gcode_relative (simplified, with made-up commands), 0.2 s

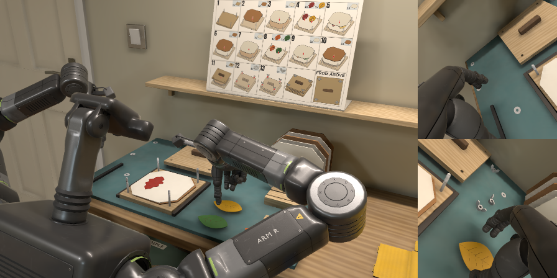R 537 -117 60, 0 0 -100, 100 8 0, 60, tips 15 9 125, 24 84 126, 6 84 126, -9 40 66, -21 39 59. L 525 245 150, 0 0 -100, -100 1 0, 96, tips 15 12 123, 24 -106 124, 6 -106 125, -10 -40 66, -21 -39 60. Base. Camera -238 -512 578, 80 46 -39, 49 -87 -1

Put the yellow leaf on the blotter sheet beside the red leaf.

T1 G91 G1 X-0.2 Y-8.6 Z-3.0 A0.1 B0.1 C-3.1 S60.4
T2 G91 G1 X-0.4 Y0.0 Z0.2
